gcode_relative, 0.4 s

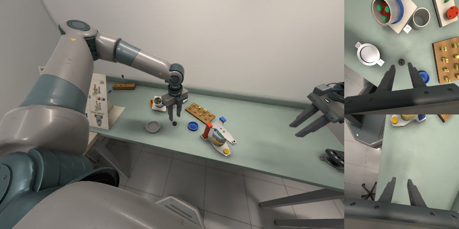R 602 -316 171, 0 1 -100, 97 26 0, 38. L 534 210 70, 0 0 -100, 87 -49 0, 42. Base. Head 25 47. Camera 128 34 563, 62 29 -73, 43 -90 0

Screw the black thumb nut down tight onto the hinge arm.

T2 G91 G1 X-0.3 Y-0.6 Z-42.1
